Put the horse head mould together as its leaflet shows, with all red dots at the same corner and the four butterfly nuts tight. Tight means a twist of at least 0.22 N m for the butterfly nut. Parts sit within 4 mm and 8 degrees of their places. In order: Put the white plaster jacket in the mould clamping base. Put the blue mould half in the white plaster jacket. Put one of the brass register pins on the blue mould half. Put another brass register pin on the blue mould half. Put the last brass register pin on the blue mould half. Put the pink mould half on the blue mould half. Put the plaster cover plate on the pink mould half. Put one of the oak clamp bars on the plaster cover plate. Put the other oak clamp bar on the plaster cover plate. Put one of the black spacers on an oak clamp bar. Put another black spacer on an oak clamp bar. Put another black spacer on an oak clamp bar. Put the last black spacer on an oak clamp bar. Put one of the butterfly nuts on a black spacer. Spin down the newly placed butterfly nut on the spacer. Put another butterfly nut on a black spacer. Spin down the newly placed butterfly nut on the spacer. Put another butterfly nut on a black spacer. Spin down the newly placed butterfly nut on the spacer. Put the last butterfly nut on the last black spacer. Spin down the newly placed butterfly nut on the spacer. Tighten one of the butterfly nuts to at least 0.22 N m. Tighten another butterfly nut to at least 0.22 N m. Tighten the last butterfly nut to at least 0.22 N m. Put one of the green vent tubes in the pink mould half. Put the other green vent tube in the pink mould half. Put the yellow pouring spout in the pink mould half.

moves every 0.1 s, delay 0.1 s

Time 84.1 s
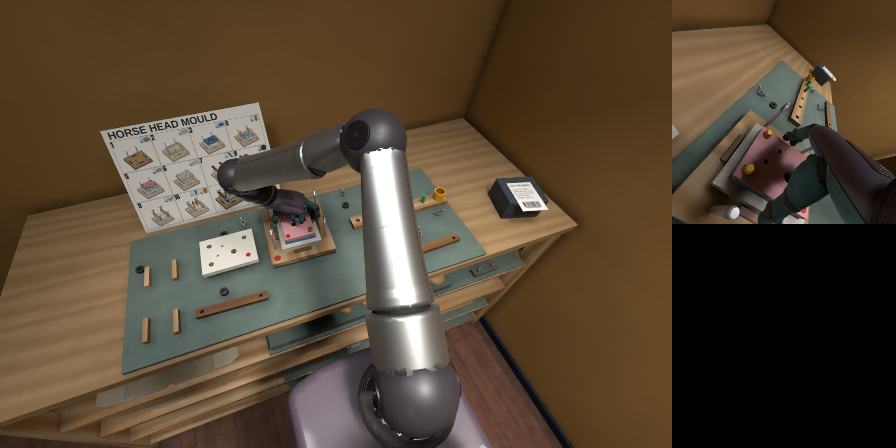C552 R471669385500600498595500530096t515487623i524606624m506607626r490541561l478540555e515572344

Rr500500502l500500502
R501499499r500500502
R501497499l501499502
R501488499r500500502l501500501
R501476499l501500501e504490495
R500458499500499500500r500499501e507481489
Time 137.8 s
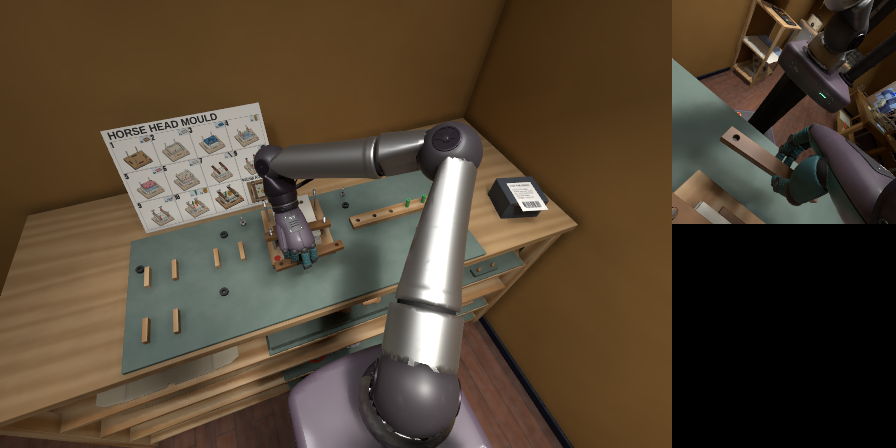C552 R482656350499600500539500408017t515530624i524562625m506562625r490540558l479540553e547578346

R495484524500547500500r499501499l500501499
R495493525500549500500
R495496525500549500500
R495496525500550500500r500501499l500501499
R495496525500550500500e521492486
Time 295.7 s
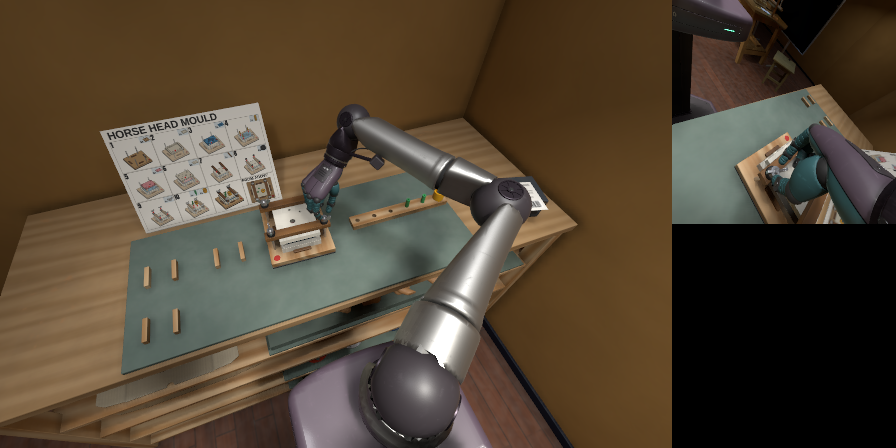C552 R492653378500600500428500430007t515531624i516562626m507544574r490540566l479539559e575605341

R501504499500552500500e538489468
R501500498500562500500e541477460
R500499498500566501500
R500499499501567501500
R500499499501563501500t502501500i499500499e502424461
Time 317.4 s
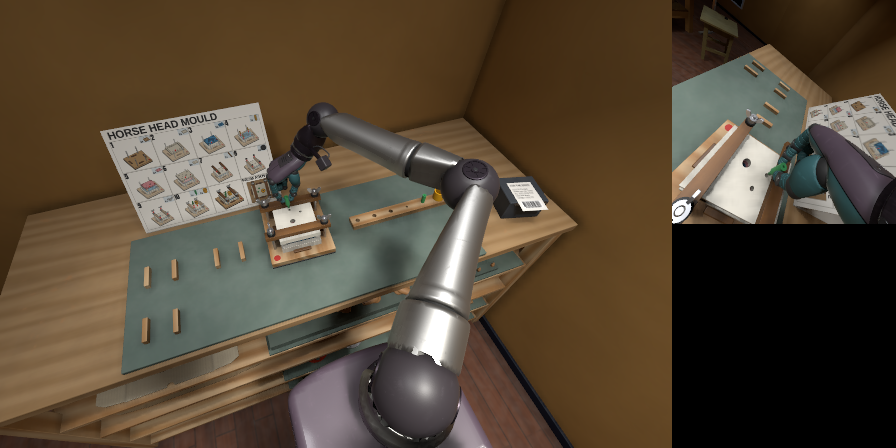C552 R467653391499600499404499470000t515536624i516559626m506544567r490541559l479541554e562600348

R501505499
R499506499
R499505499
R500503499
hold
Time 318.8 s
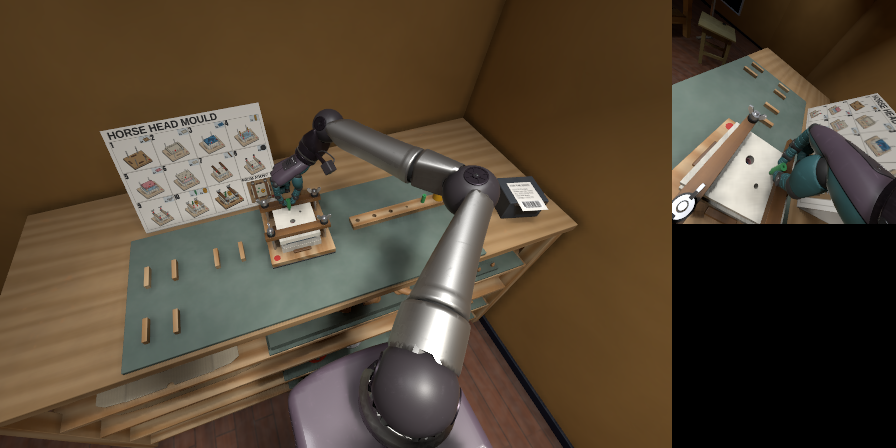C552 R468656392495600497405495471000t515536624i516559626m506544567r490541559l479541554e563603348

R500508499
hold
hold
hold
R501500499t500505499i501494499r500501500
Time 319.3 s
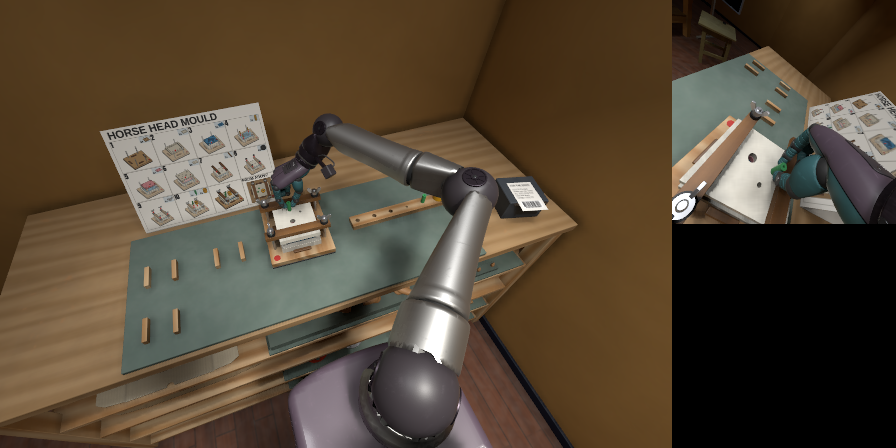C552 R468659392495600497405495470000t515536624i516558626m506544567r490541559l479541554e563604348

Rt500502500i500498500
Rt500499500i500501500r500499500
Rt500497500i500503500r500499500
Rt500495499i499505499
Rt500492499i499507499m500499503r500500502l500499502
Rt500494500i499505500m500499505r500500504l500499504
Ri500502500m500500505
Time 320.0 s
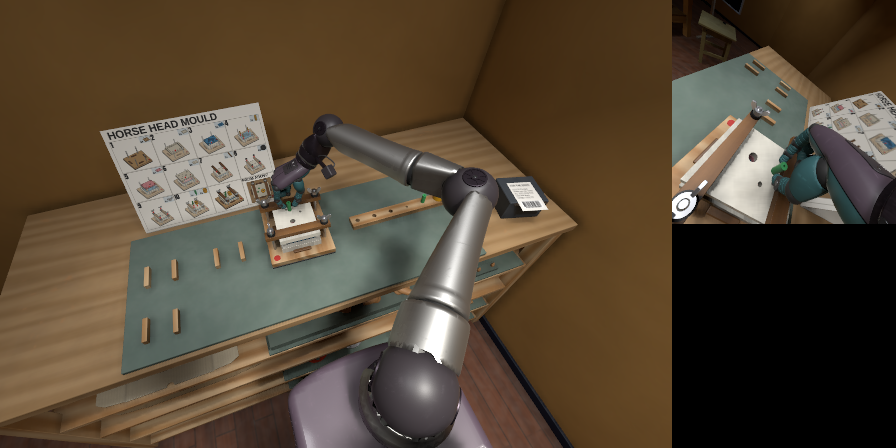C552 R468659392495600497405495471010t515529624i515566625m506543569r490540561l478540555e563604348

R500497499t500499500m500500505r500500504l501499504
R500489499m500500502
R501477499m500500502r500500502l500500502e501492498
R505460500500501500500r500500501l500500501e501484497
R513450502500502500500e506479493
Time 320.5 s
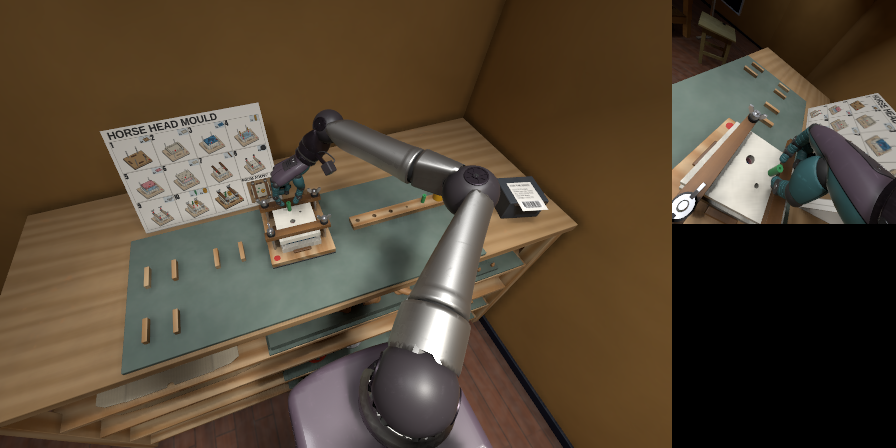C552 R468655392495600497405495471011t515528624i515566625m506543573r490540565l479539559e563603348

R533460506500505500500m500500501e518481487
R554480510500508499500e532490480
R569500513500510499500e540499476
R574510514500511499500e541505475
R574515514500511499500e538508475
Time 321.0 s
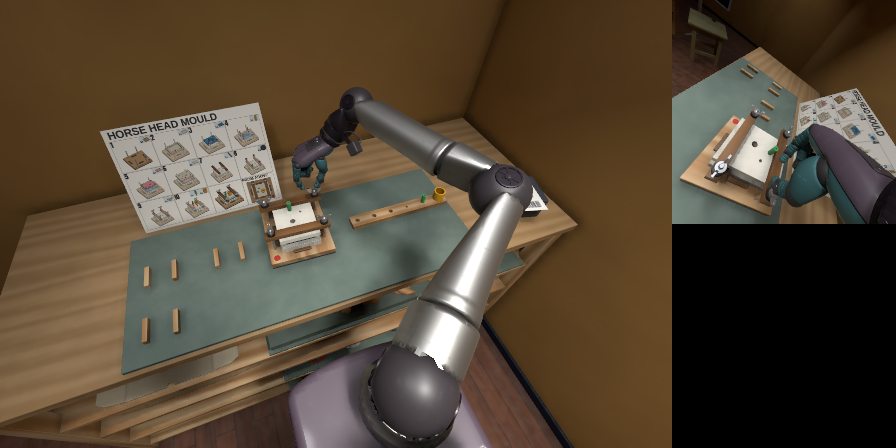C552 R486644396496600498402495480011t515528624i515566625m506543574r490540566l479539560e572597342

R574516514500511498500e535508474
R574517514500511498500e531508475
R574516514500511498500e528510476
R574517514500511499500
R573517513500511499500
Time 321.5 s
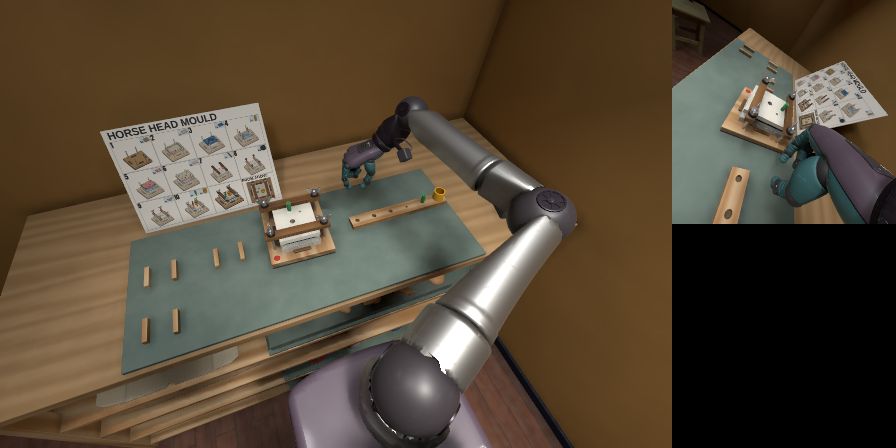C552 R517651402497600499400497496011t515528624i515566625m506543574r490540566l479539560e587601331

R573517514500511498500
R573516514501511498500e515511485
R574516514501511498500
R572517513501511499500
R566516512500510499500
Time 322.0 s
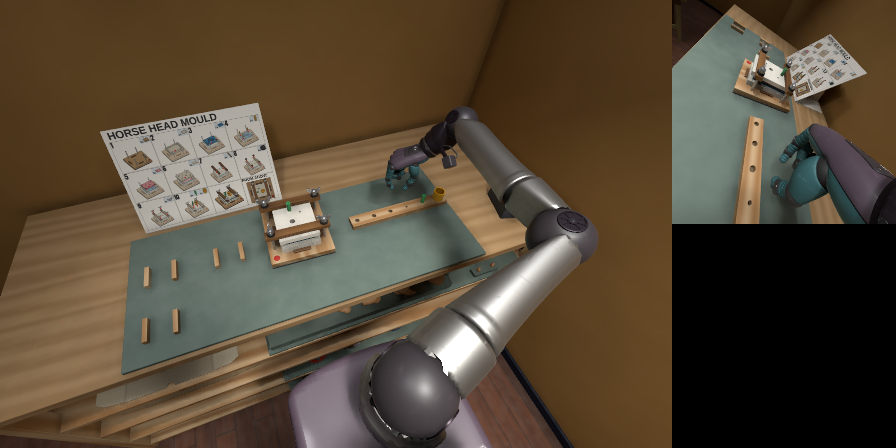C552 R549659409498600499401498512011t515528624i515566625m506543574r490540566l479539560e595605323

R555515510500508499500
R539515507500506498500
R524514504
R511510501e500508500
hold
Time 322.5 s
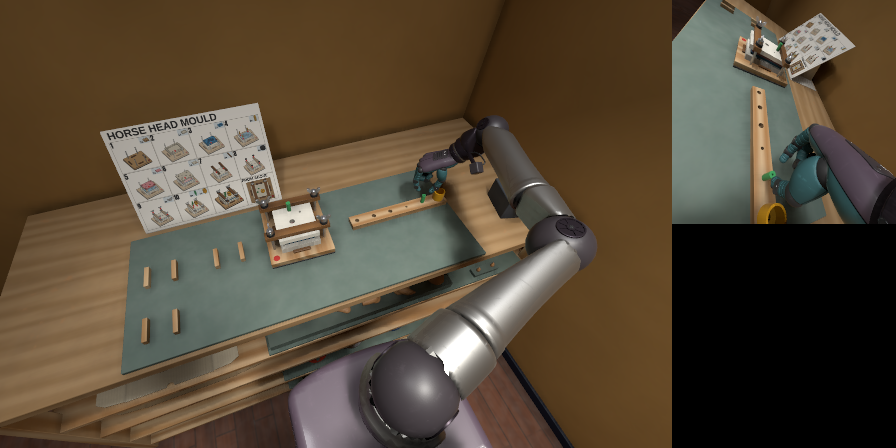C552 R568665413500600500402500522011t515528624i515566625m506543574r490540566l479539560e596609322

hold
hold
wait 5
R499502499
R498506499
R498508499
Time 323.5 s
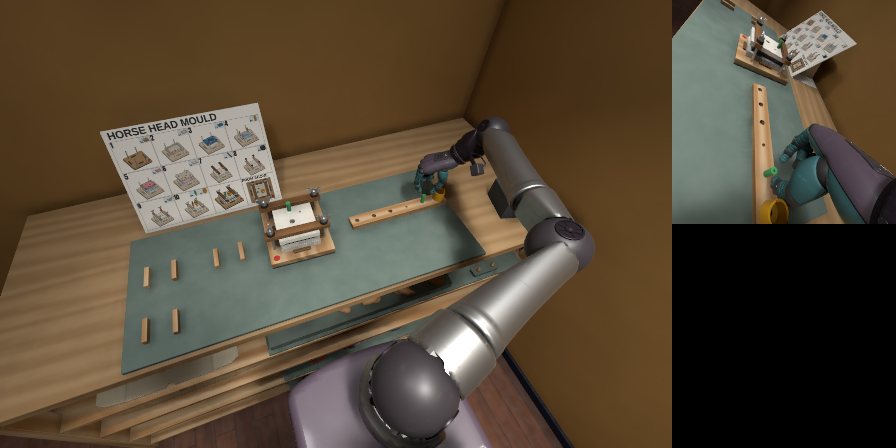C552 R568666413500600500402500522011t515528624i515566625m506543574r490540566l479539560e596610322

R499507499501500500500
R499508499
R500509499
R500511499
R500510499
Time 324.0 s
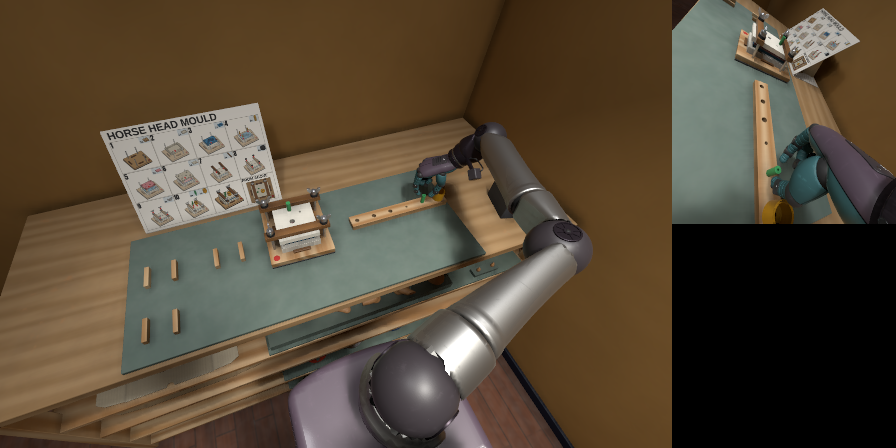C552 R568671413500600500402500522011t515528624i515566625m506543574r490540566l479539560e596613322

R499507498
hold
hold
R500499499
hold
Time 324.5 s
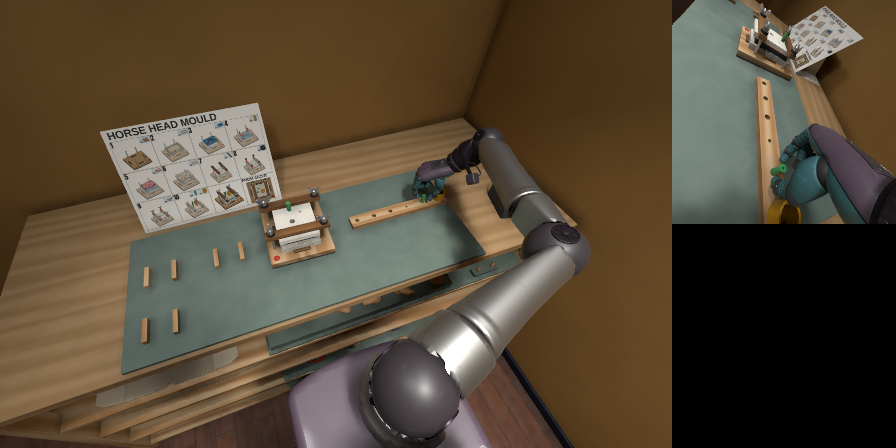C552 R568673413500600500402500522011t515528624i515566625m506543574r490540566l479539560e596613322

hold
Rt500504500i500495500
hold
Ri500495500
Rt500503500i501495500
Rt500503500i501495500
Rt500503500i501495500
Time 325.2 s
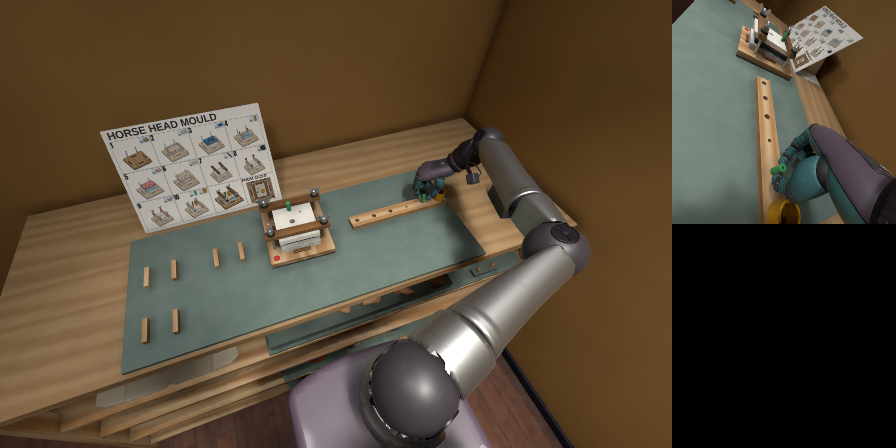C552 R568673413500600500402500522005t515532624i516560626m506543574r490540566l479539560e596613322

Rt499504500i500495500
Rt500502499i500496498
Rt500504499i500495498m500500497r500500498l500500498
Rt501507499i501493498r500500497
R499495499t501508499m500500497l501500497
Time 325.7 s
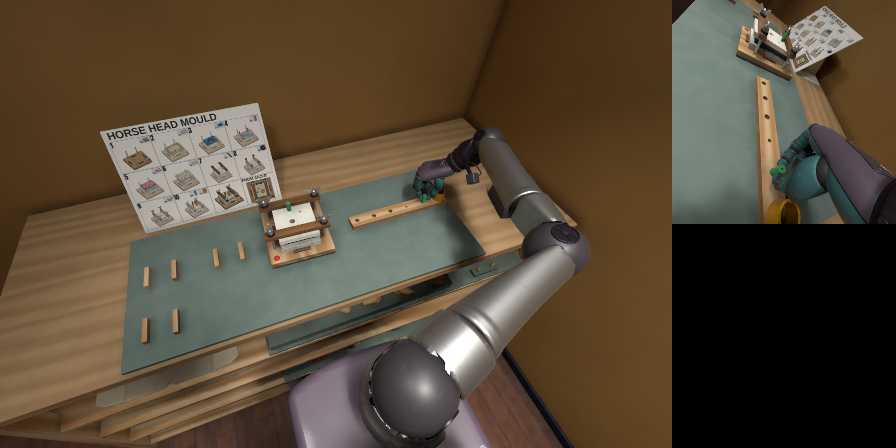C552 R568673413500600500402500522002t515533624i516556625m506543574r490540565l479539559e596613322

R499488499m500500497r500500497
R499476499i501493498m500500497l501501497
R499464498t501506498m500500497r500501498
R490456496500498500500m500500497e499482499
R473454492500493500500r499501498l500501499
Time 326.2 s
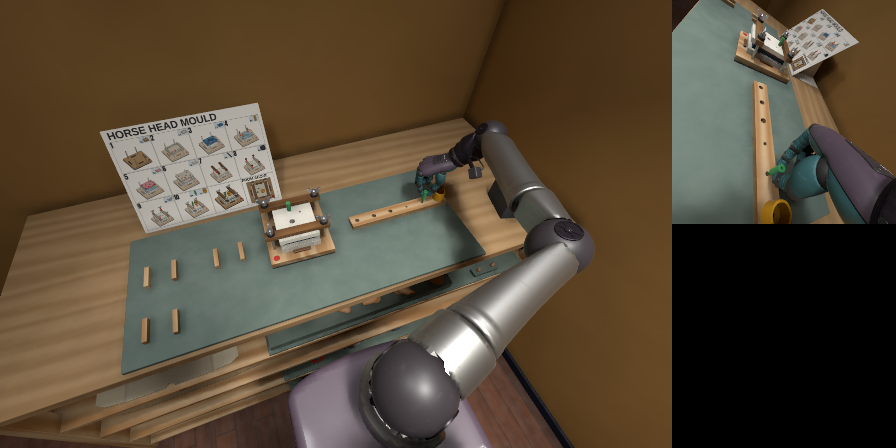C552 R568667413500600500402500522001t515534625i516557626m506543569r491540561l479540555e596610322

R453461488500488500500
R436472484500483500500
R426484481500480500500e488490513
R421490480500479500500e485496517
R420492479500479500500
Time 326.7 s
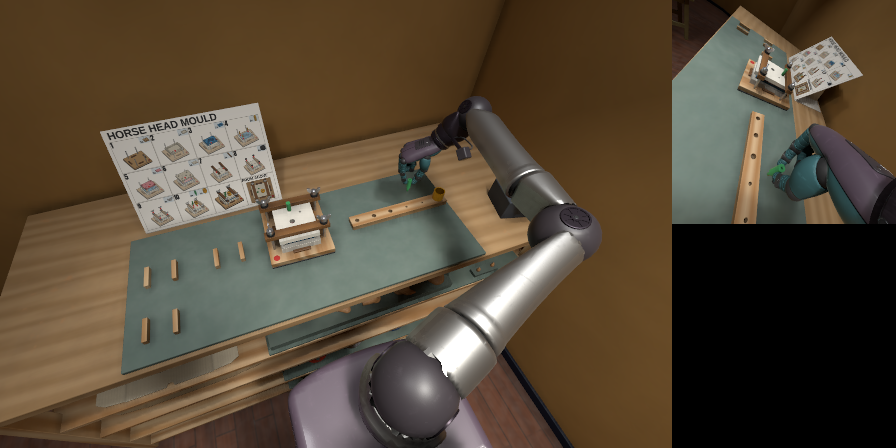C552 R546652408500600501400500502001t515534625i516556626m506544567r490541559l479541554e592602325

R420492479500479500500
R421493479500479501500
R421493479500479501500e468499530
R421494480500479500500e464500530
R421493480500478500500e458500532
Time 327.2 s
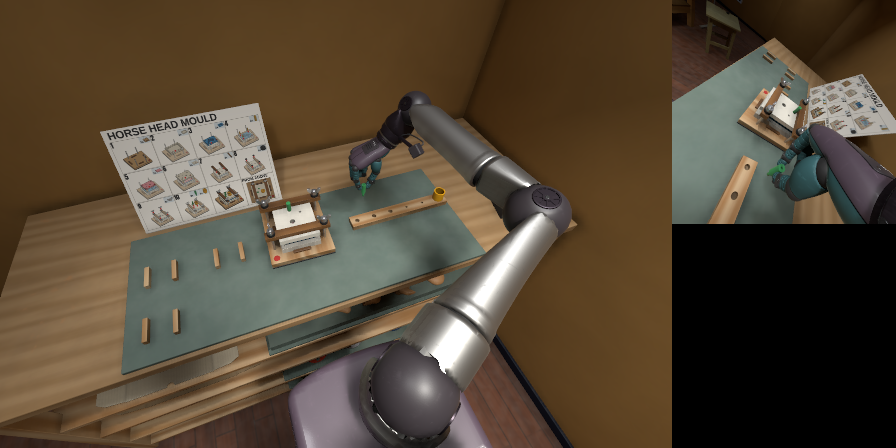C552 R516650400500600501403500474001t515534625i516556626m506544567r490541559l479541554e584600334

R423493480500479500500e454497531
R428494481500481501500e454498528
R437498483500483500500e456501524
R447503486500486500500e461505520
R462508490500490500500
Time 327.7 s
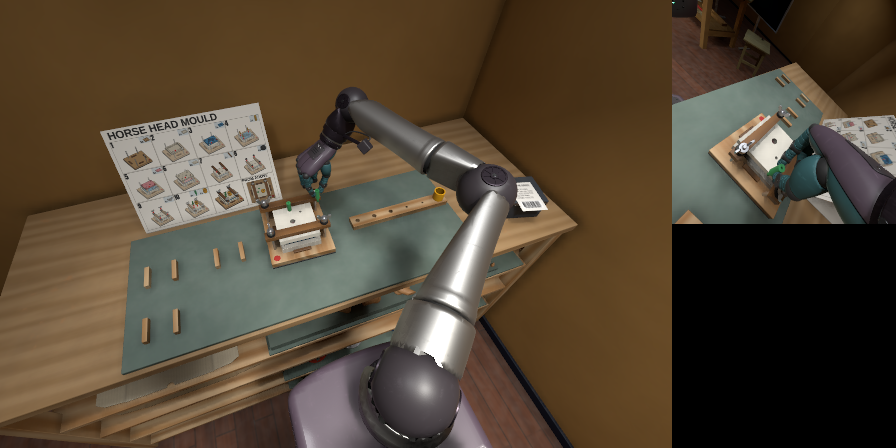C552 R485648392500600500415500447001t515534625i516556626m506544567r490541559l479541554e566600346

R479514494
R492514497
R499509498
hold
hold
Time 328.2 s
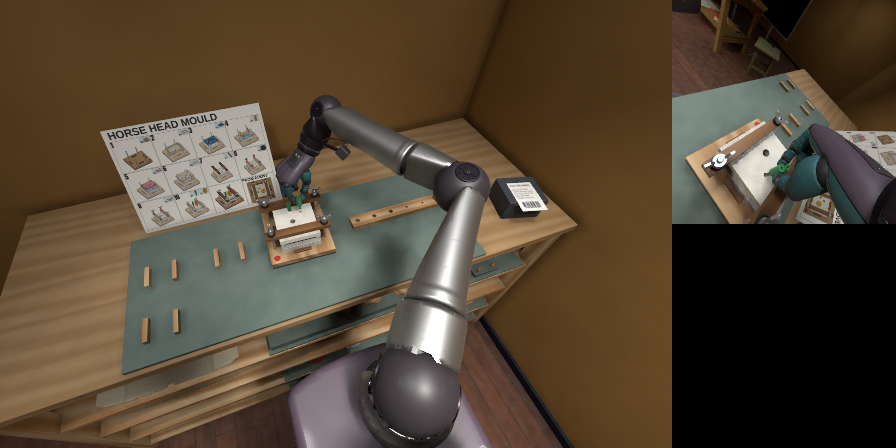C552 R475652390500600500420500440001t515534625i516556626m506544567r490541559l479541554e559602349

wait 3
R501500499
hold
hold
R501502500498500500500
R500504501497499500500
R499505501
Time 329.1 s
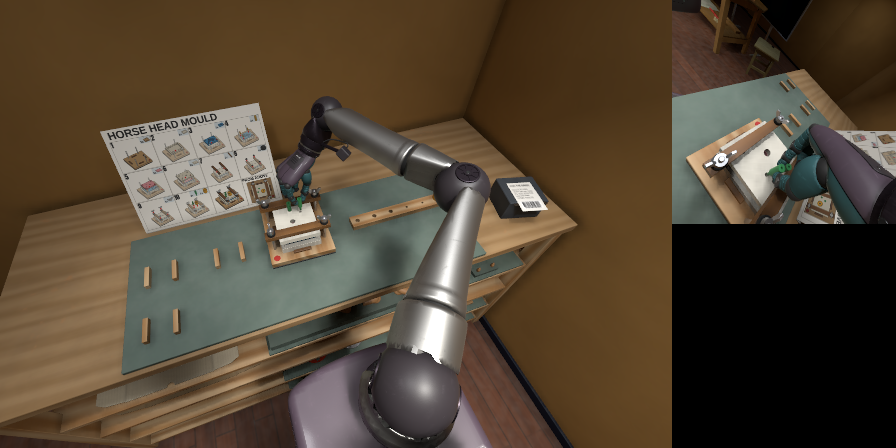C552 R475653390500600499420500440001t515534625i516556626m506544567r490541559l479541554e559603350

R499505500
R500505499499500500500
R501505499
R500504499
R500502499
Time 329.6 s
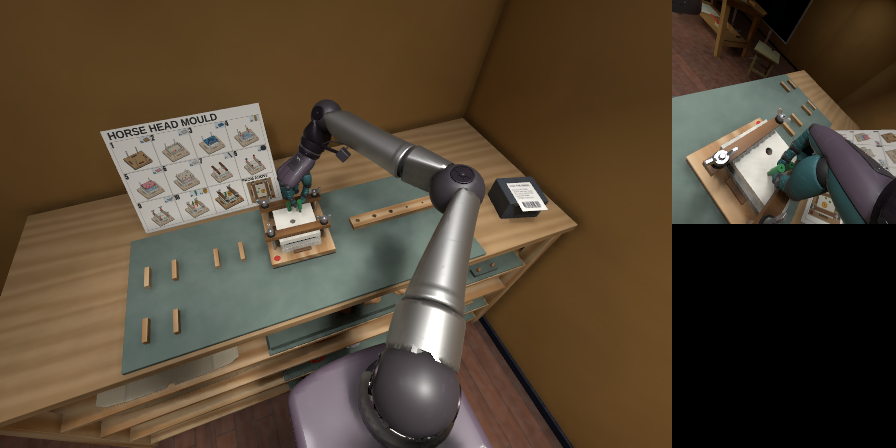C552 R475656390500600497421498439001t515534625i516556626m506544567r490541559l479541554e558605350

hold
hold
hold
hold
R500502499
R500505499
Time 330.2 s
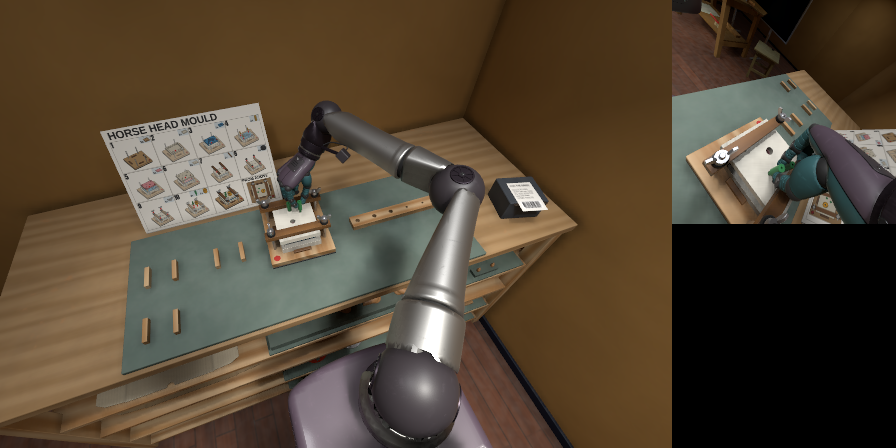C552 R475656390500600497421498439001t515534625i516556626m506544567r490541559l479541554e558605350

R500508499
R500508499
R501506499
hold
hold
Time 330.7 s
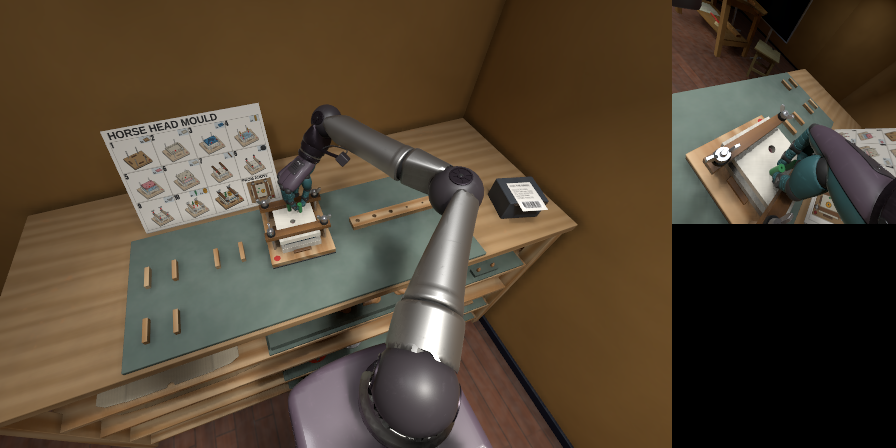C552 R475659390500600497421498439001t515534625i516556626m506544567r490541559l479541554e558606350

R500500499
hold
hold
Rt500503499i501496499
Rt499500500i500500501
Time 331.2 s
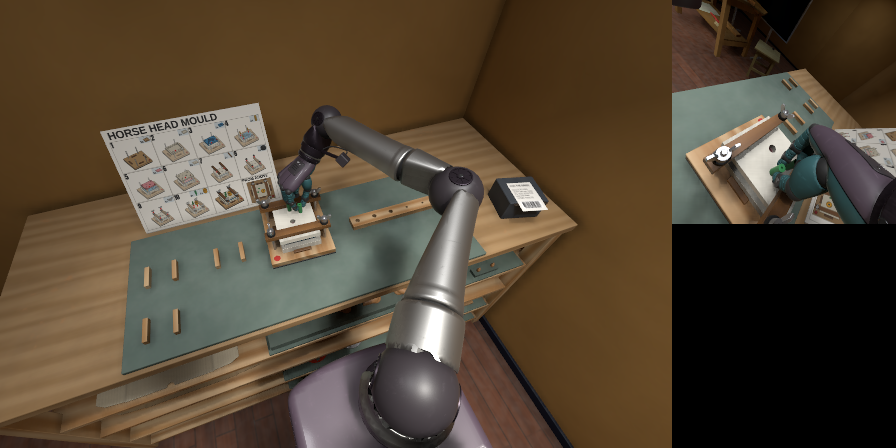C552 R475659390500600497421498439001t515534625i516556626m506544567r490541559l479541554e558606351

Rt500498500i500502500
Rt500496500i499504499
Rt500489500i499511498m500500502r500500502l500499501
Rt500481500i499523498m500500505r500499504l500498503
Rt500486500i499519499m500500502r500499505
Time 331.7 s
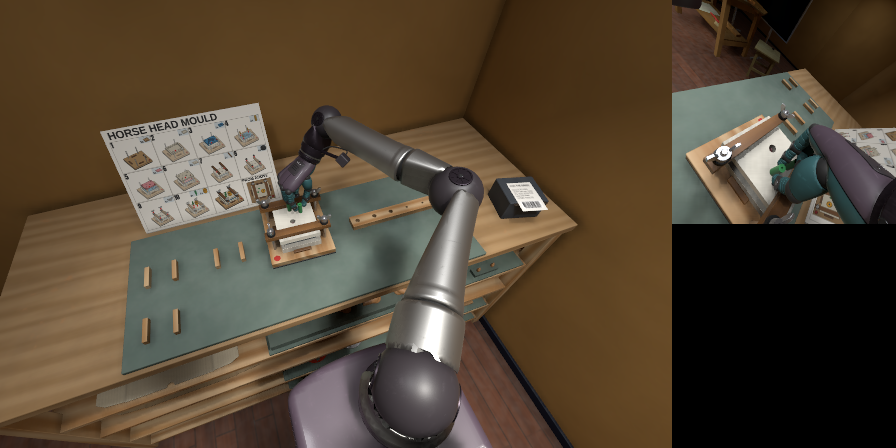C552 R475659390500600497421498439007t515530625i515560626m506543567r490541560l479541554e558606350

Ri500510500m500500502r500500504l501499503
Rm500500504r500500502
Rr500500502l501500502
hold
Rl500500501
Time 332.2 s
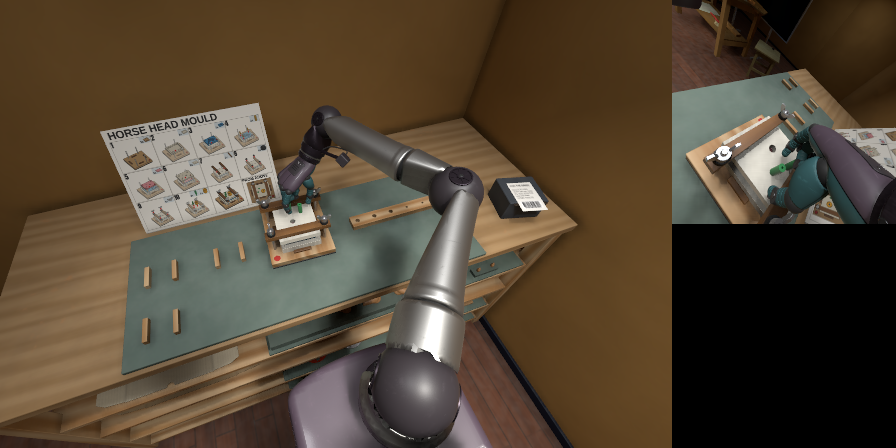C552 R475659390500600497421498439029t515516625i515578626m506543573r490540565l479539558e558606350

hold
Rt500501500
R500492499
R500481499
R502463499e499485498
R504446500501501500500e498477497
R518444503501504500500
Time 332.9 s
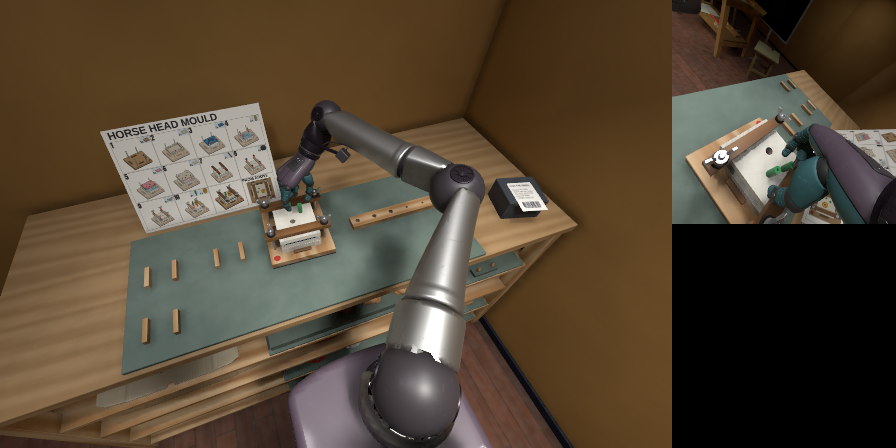C552 R475654390500600497421498439029t515516625i515578626m506543574r490540566l479539559e558603350

R541458509500510500500
R563481515500515500500
R576501518500518500500e548500475
R580514519501518499500e548507473
R581520518500518499500e544512474
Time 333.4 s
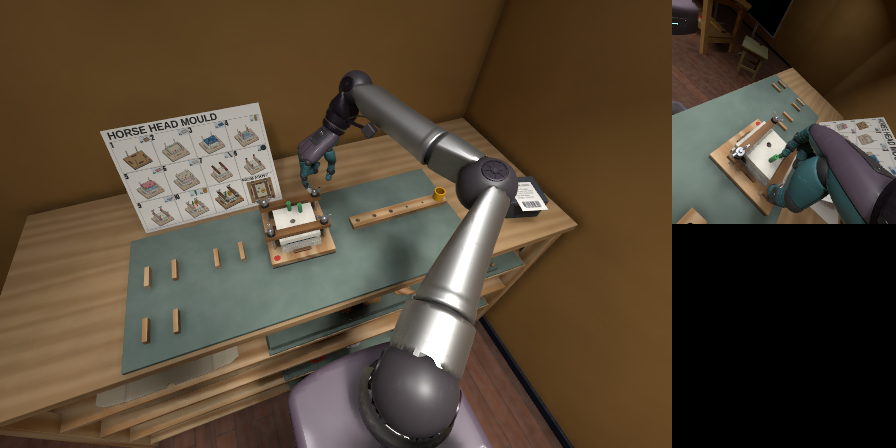C552 R492639395499600498413498452029t515516625i515578626m506543574r490540566l479539559e569596344

R580521518500519499500e539511474
R580521519500519500500e535513474
R580521519501519499500e530512476
R580521519501519499500e525512479
R580521518501519499500e521512482
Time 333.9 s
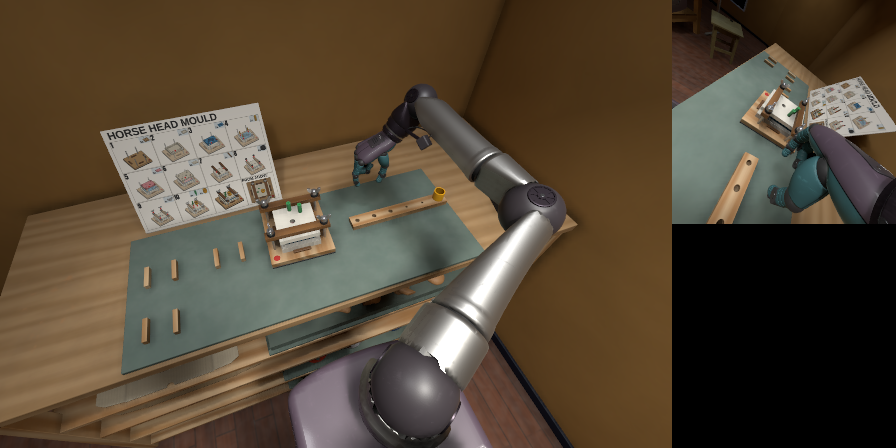C552 R526648403499600498403499477029t515516625i515578626m506543574r490540566l479539559e585601333

R580521518501519499500e517513485
R580521519501518500500
R579521519501518500500
R574520518501517499500
R566519515501516499500
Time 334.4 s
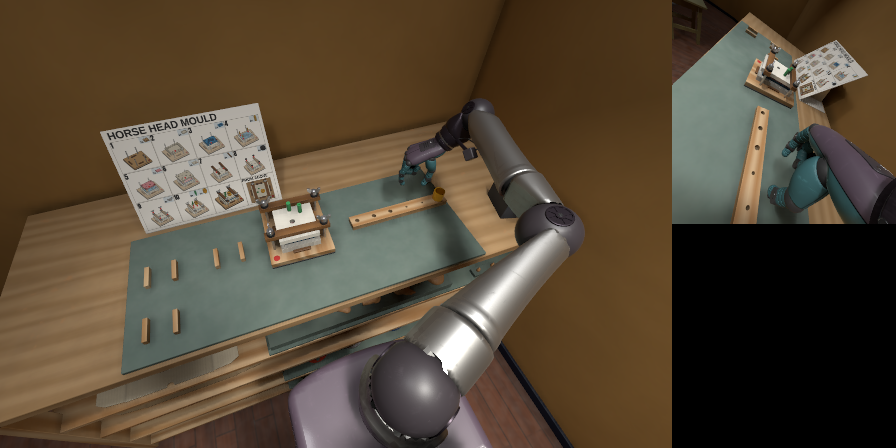C552 R560657412499600499400499505029t515516625i515578626m506543574r490540566l479539559e592607327

R551517511501513499500
R534517507501509499500
R518514504
R508508502
hold
